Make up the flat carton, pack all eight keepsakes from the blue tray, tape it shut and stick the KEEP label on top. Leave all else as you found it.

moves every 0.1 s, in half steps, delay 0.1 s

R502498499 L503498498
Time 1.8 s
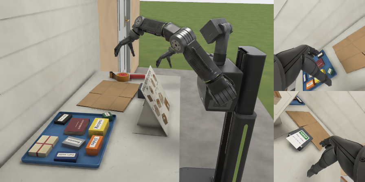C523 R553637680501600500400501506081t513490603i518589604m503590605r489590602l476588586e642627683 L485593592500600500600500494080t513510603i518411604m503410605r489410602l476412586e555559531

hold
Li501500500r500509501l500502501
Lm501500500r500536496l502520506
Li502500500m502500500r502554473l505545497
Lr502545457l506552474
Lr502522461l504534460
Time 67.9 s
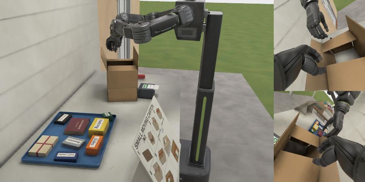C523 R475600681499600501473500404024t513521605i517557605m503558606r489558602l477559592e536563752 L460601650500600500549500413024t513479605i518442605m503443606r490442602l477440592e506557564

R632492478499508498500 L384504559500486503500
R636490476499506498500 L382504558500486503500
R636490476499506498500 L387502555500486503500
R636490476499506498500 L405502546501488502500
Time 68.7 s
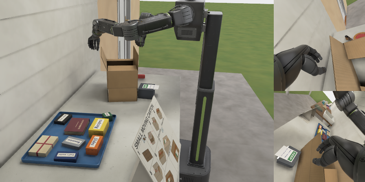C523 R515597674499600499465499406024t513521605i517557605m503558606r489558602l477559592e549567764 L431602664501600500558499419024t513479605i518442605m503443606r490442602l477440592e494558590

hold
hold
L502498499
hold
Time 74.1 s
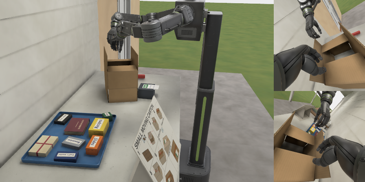C523 R462598684500600491478491403024t513521605i517557605m503558605r490558602l477560592e531563745 L472598638494599508550510414024t513479605i518443606m503443606r490442602l477440592e521552548

hold
hold
R504498502
hold
hold
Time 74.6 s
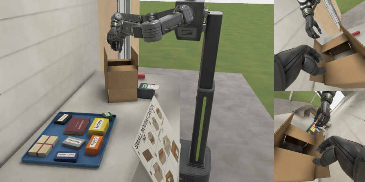C523 R462598685500600491477492403024t513521605i517557605m503558605r490558602l477560592e531563744 L472598638494599508550510414024t513479605i518443606m503443606r490442602l477440592e520552548

L502500503
hold
hold
hold
hold
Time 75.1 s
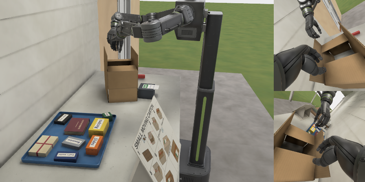C523 R462598685500600491477492403024t513521605i517557605m503558605r490558602l477560592e531563744 L472598638494599508550510414024t513479605i518443606m503443606r490442602l477440592e520552548

R502514506498496501500 L500512507500498500500
R503532510498490504500 L497530512500496500500
R503564510 L497562512
R502588506 L499588508500496500500
R503602498503498500500e504538475 L500600510499498498500
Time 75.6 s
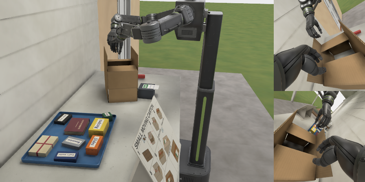C523 R462604686499600490481490402024t513521605i517557605m503558605r490558602l477560592e532567743 L471605640494599508552510415024t513479605i518443606m503443606r490442602l477440592e519555550

R506600488506500501500e500532473 L501600514495498496500
R508594474512500499500 L498594528488500494500
R511590465520500498500 L495588538483500490500
R510590466531500495500 L494590536475500486500
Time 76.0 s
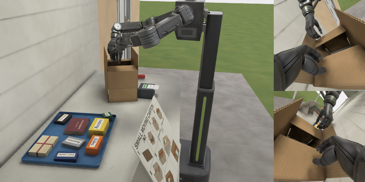C523 R462621683499600494482494402024t513521605i517557605m503558605r490558602l477560592e532572737 L471621642497600505552505415024t513479605i518443606m503443606r490442602l477440592e515563556

R506592478538500495500 L496590525467500482500
R502590499544500493500 L501590502462500478500
R497586517549500492500 L504584482458500476500
R495572534549500492500 L508570467461500476500e474512546
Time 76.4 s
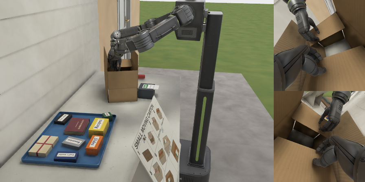C523 R463637681504599516482516403024t513521605i517557605m503558605r490558602l477560592e528573726 L470636645509599487552484416023t512479605i518443606m503443606r490442602l477440592e509569567

R494554539544500493500 L509554461466500480500
R497532530532500497500 L508534470475500486500t500501500
R501514514519500499500 L504516485484500492500
R504504499 L503506498t499503500
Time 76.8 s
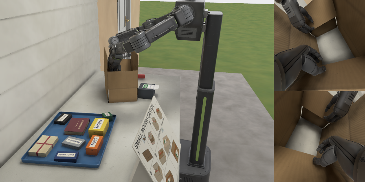C523 R462645686508592538483538409022t514523604i517557605m503558605r490558602l477560592e526572715 L471645639519593469549464421020t513476604i518443606m503443606r490442602l477440592e506570572

R507500493t499497500 L501502504494500499500t499505501
R508500487 L500500507
R508500484t498496500 L500500507497500500500t499505501
R506500488
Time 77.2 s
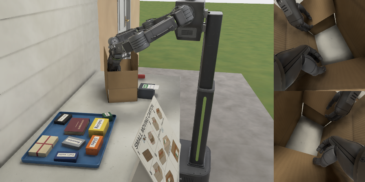C523 R462646685507591540483540410023t513522604i517557605m503558605r490558602l477560592e526572714 L471645639521592466548460422022t513478604i518443606m503443606r490442602l477440592e505570573

Lt499504500
R504498499
L502496503t499504500
R504490499494500502500 L503488510505500504500
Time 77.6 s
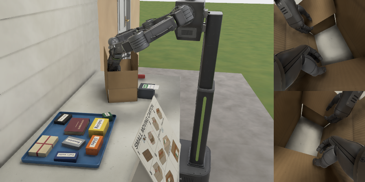C523 R462646684507591540483540410025t512520604i517557605m503558605r490558602l477560592e526572713 L471645639521592466548460422023t513478604i518443606m503443606r490442602l477440592e505570574

R506478495487500502500t499499501 L501474519513500508500
R508454494476500505500 L500450524523500515500t498505501
R508432494467500506500e510492579 L500428524531500519500
R507412500466498507500e510484582 L501408519531500519500
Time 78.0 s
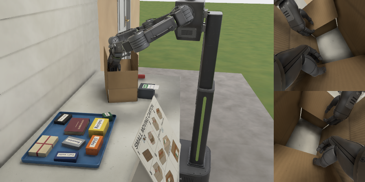C523 R462643682507594534483535408023t512522604i517557605m503558605r490558602l477560592e526572718 L471642642518594471550466420023t513479604i518443606m503443606r490442602l477440592e506570572

R507400503469498505500t500497500e511478573 L504398509526500516500
R505390504471500504500e506472563 L504388502522500514500t499501500
R502380503474500504500t501500500 L504382499521500512500t501497500
R504370505475500503500t501501500 L504374499520500510500
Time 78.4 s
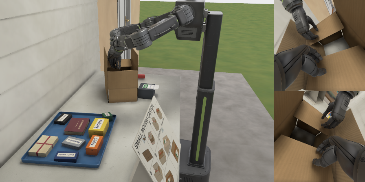C523 R463626682502599516482516403026t512519605i517557605m503558605r490558602l477560592e528568734 L470624644507599488552486416027t511483605i518443606m503443606r490442602l477440592e510562562

R504364505475498503500t501502500 L504372499520500510500
R505380504480498502500 L506388498516500508500
R505404504484500502500t500501500 L504412499512500506500
R504442502 L506446501
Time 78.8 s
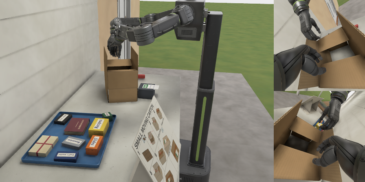C523 R463605682500600503483503402024t513521605i517557605m503558605r490558602l477560592e529562740 L470605644501600498553498415024t512480605i518443606m503443606r490442602l477440592e512556556

R503470500 L503472500504500502500
R503488500497500500500
R503496500
hold
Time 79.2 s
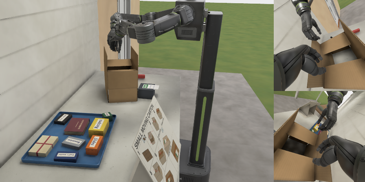C523 R463600682500600500482500402024t513521605i517557605m503558605r490558602l477560592e529562741 L470600644500600500553500415024t512480605i518443606m503443606r490442602l477440592e513555556

hold
R523496498 L488498511500498500500
R548496495500502500500 L468496521500496500500
R581494489500504500500e533508555 L440492533500492500500e461504548
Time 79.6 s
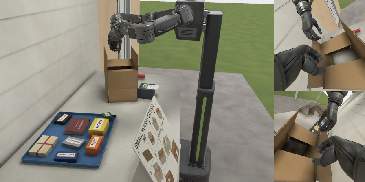C523 R465600681500600500482500402024t513521605i517557605m503558605r490558602l477560592e530562743 L468600645500600501554501416024t512480605i518443606m503443606r490442602l477440592e512556557

R605492488500506500500 L418490544500490500500e450502563
R624492484499508498500 L403488550498488501500
R633492483499508498500 L398486554498488501500
R636490481499508498500 L398486554498488501500
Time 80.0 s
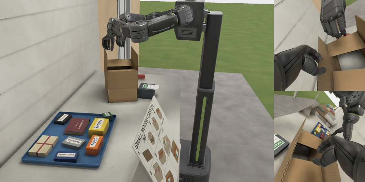C523 R483599679499600500478500402024t513521605i517557605m503558605r490558602l477560592e538564754 L453599653501600500559500419024t512480605i518443606m503443606r490442602l477440592e503556568

R635490479499508498500 L403486550500488503500
R634490480499506498500 L420490540500490503500
R628492482499506498500 L442492529
R607492484499506498500 L466494517501496502500
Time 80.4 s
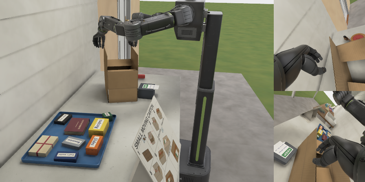C523 R504597676499600500474500404024t513521605i517557605m503558605r490558602l477560592e545565762 L439597660501600500563499422024t512480605i518443606m503443606r490442602l477440592e497556581

R582494488
R549496492
R524498495
hold
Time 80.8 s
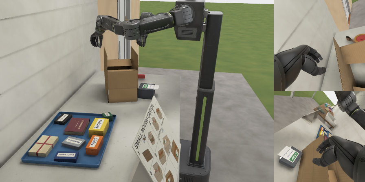C523 R515597674499600500472500404024t513521605i517557605m503558605r490558602l477560592e548566764 L437597661501600500563500423024t512480605i518443606m503443606r490442602l477440592e496556583

L503500500
hold
hold
hold
hold
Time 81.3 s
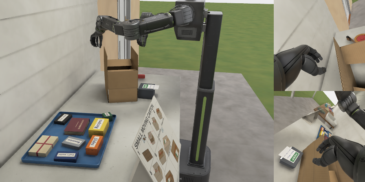C523 R515597674500600500472500404024t513521605i517557605m503558605r490558602l477560592e548566764 L437597661500600500564500423024t512480605i518443606m503443606r490442602l477440592e496556583

L503498498
hold
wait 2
R504522499e503504500 L503522500498500501500
R503548498502502499500 L503548500
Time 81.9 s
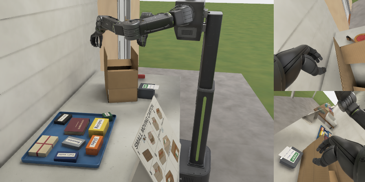C523 R515597674500600500472500404024t513521605i517557605m503558605r490558602l477560592e548566764 L437597661500600500564500423024t512480605i518443606m503443606r490442602l477440592e496556583

R503574498 L503574500
R498582497 L507582500
R475558493 L530560503e510522493
R449526485 L556532506
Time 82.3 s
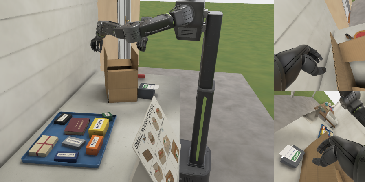C523 R514608674501600500471501404024t513521605i517557605m503558605r490558602l477560592e550571763 L437608661500600499563499423024t512480605i518443606m503443606r490442602l477440592e498562583

R425506475 L573510509
R413504469 L579506507
R411510476 L576510502
R415518488 L574518496t502500500
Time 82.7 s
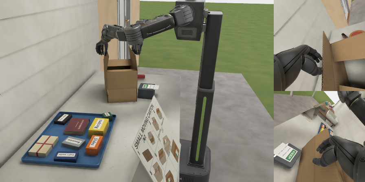C523 R502611670501600501471501404024t513521605i517557605m503558605r490558602l479559591e542571755 L448611662499600499564500423022t509478604i518443606m503443606r490442602l477440592e500563578

R423526509 L573528475t505503500
R429534531l495503501 L572536453t507506501
R435544550 L572546439t508509502
R439552556r499501501l494502501 L566554438t509511503
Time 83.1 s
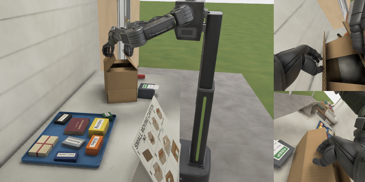C523 R491614670501600500472500404024t513521605i517557605m503558605r490557602l480559591e540572752 L458614659499600500564500423016t508471602i518443606m503443606r490442602l477440592e503564572

R450558543 L555560453t508513503
R463560527r498502501l500499500 L540560474t507514503
R477554512r498503501 L525552490t504513502
R489540505 L513538498t502511501
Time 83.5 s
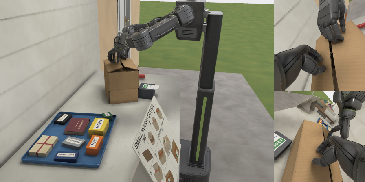C523 R481624677501600500472500404024t513521605i517557605m504557604r489557602l475561592e540575749 L467624650499600500564500423023t516478605i518443606m503443606r490442602l477440592e510567564

R502514503m500501501 L502514499
R515486504i500501500r501500500 L492486499t499505501e493486500
R526452506r501499500e505476528 L479450495t498502500i499499500
R537420507e505462538 L471420494t496499500i499500500
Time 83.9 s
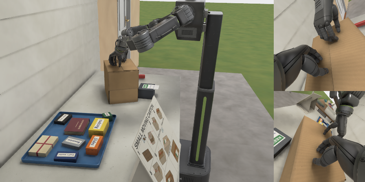C523 R480626678500600500471500404024t513521605i517557605m504558605r489559602l476560592e540576749 L468626650500600500564500423030t518486605i518443606m503443606r490442602l477440592e510568564

R543398508e505452541 L465396493t495494499i500499500
R543388508 L465388493t496493499
R535400507 L471398494t497493499
R526420506 L480420497t499496500
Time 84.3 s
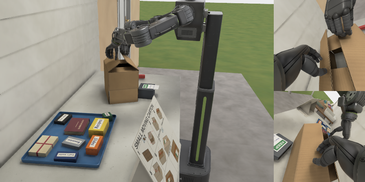C523 R487609679500600500471500404024t513521605i517558605m504558605r489558602l476560592e541567757 L462609649500600500564500423026t513481605i518442606m503443606r490442602l477440592e508559563

R518450504 L489450498
R511476502 Lt501500500
L500490500
hold
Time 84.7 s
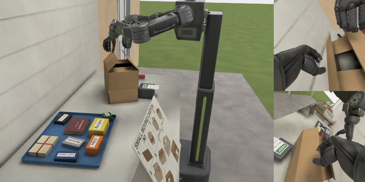C523 R489601679500600500471500404024t513521605i517558605m504558605r489558602l476560592e541565758 L459601648500600500564500423024t512479605i518442606m503443606r490442602l477440592e507556563

hold
hold
R503494500 L503494500
R503480500e500482500 L503482500e498482501
R503464500e500464500 L503464500e498464501
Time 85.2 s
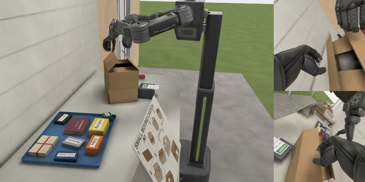C523 R489600679500600500471501404024t513521605i517558605m504558605r489558602l476560592e541564758 L459600649500600500564500423024t513479604i518442606m503443606r490442602l477440592e507556563

R503452500e500450500 L504452502e500452503
R504452502e500452500 L504452502e500452503
R504462502e500464500 L504462502e498464504
hold
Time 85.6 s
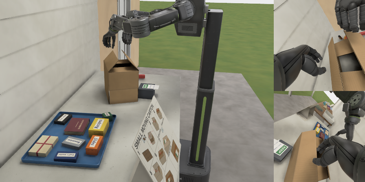C523 R489593679500600500471500404024t513521605i517558605m504558605r489558602l476560592e541556758 L459593649500600500564500423024t513479604i518442606m503443606r490442602l477440592e507548563

R503492500
hold
hold
hold
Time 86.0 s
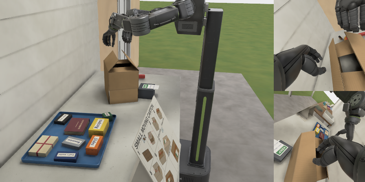C523 R489592679500600500471501404024t513521605i517558605m504558605r489558602l476560592e541555758 L459592649500600500564500423024t513479604i518442606m503443606r490442602l477440592e507547563

L504498499
B499500503
B497500509
B495501517
B493501525
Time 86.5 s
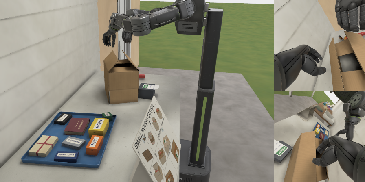C523 R489592677500600500473500404024t513521605i517558605m504558605r489558602l476560592e540555756 L460592646500600499565500424024t513479604i518442606m503443606r490442602l477440592e510547560

B490501533
B488501540
B486501546
B485501552
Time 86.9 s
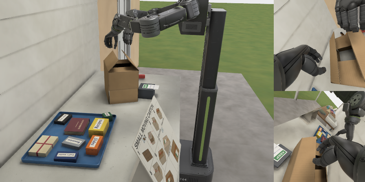C523 R492592664500600500483501401024t513521605i517558605m504558605r489558602l476560592e533555747 L466592630500600500572500431024t513479604i518442606m503443606r490442602l477440592e526547549

B483501558
B481501564
B479501569
B478501573
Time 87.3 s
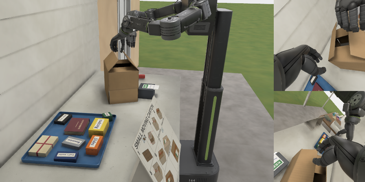C523 R499592643500600501501501400024t513521605i517558605m504558605r489558602l476560592e524555731 L479592605500600500583500445024t513479604i518442606m503443606r490442602l477440592e554547535

B477501577
B476501580
B475501583
B475500584
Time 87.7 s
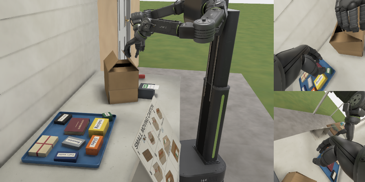C523 R514592618500600501524501403024t513521605i517558605m504558605r489558602l476560592e518555709 L504592576500600500594500466024t513479604i518442606m503443606r490442602l477440592e593547526

B475500585
B475501586
B475501586
B475501584
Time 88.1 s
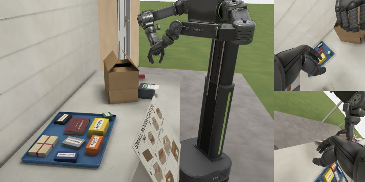C523 R536592595500600501547501412024t513521605i517558605m504558605r489558602l476560592e517555684 L537592552500600500600500490024t513479604i518442606m503443606r490442602l477440592e636547526

B475501582
B476501580
B477501578
B478501574
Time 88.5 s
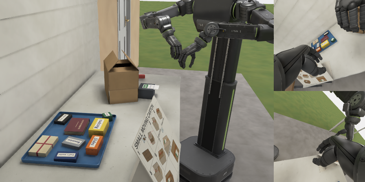C523 R562592579500600501567501426024t513521605i517558605m504558605r489558602l476560592e522555662 L573592537500600500599500515024t513479604i518442606m503443606r490442602l477440592e675547536

B479501569
B481501564
B483501559
B484501553
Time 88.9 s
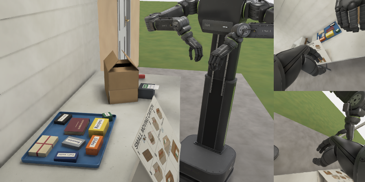C523 R586592571500600501581501441024t513521605i517558605m504558605r489558602l476560592e530555644 L605592532500600500594500534024t513479604i518442606m503443606r490442602l477440592e705547550

B486501547
B488501540
B490501533
B492500525
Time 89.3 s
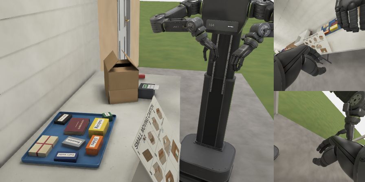C523 R603592568500600501588501452024t513521605i517558605m504558605r489558602l476560592e537555634 L627592533500600500589500546024t513479604i518442606m503443606r490442602l477440592e722547563

B495500518
B497500510
hold
hold
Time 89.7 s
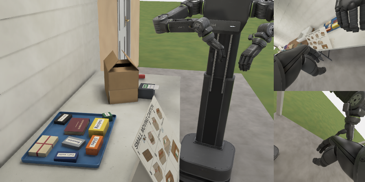C523 R609592568500600500590501456024t513521605i517558605m504558605r489558602l476560592e539555632 L634592533500600500586500550024t513479604i518442606m503443606r490442602l477440592e726547567

hold
hold
hold
R486504505500500503500t500495500i500504500m500504500r500504500l500505500
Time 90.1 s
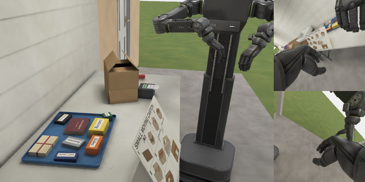C523 R608592568500600500590501456024t513521605i517558605m504558605r489558602l476560592e539555632 L634592533500600500586500550024t513479604i518442606m503443606r490442602l477440592e726547567

R466514507500498510500t500490500i500510500m500510500r500510500l501509500
R430532516500496520500t500490500i500510500m500510500r500510500
R401550530500492527500l500507499
R382566548502490533500
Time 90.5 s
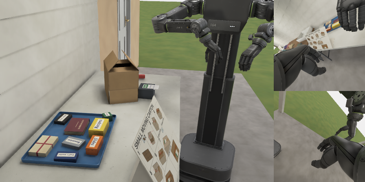C523 R599597569491600500590508458044t513512605i518568605m504568605r489568602l477569592e536555636 L634592533500600500586500550024t513479604i518442606m503443606r490442602l477440592e726547567

R378574566506486535500
R384578581509482536500
R389582592510480535500
R398580601512478533500e467494573
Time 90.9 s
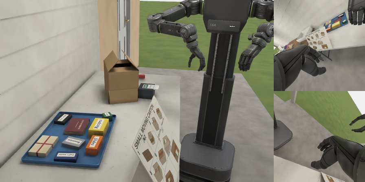C523 R579609581472596502590527467045t513511605i518568605m504569605r489569602l477571591e529555648 L634592534500600500586500550024t513479604i518442606m503443606r490442602l477440592e726547567

R404580609515476531500
R408578616517474530500
R413576622517472527500
R418572626519472526500
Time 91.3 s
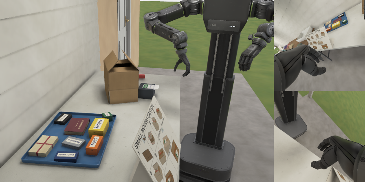C523 R562622599455589504588545483045t513511605i518568605m504569605r489569602l477571591e524554661 L634592534500600500586500550024t513479604i518442606m503443606r490442602l477440592e726547567

R422570631520470525500
R424568634521470522500
R426564637522468521500
R430562639522466521500
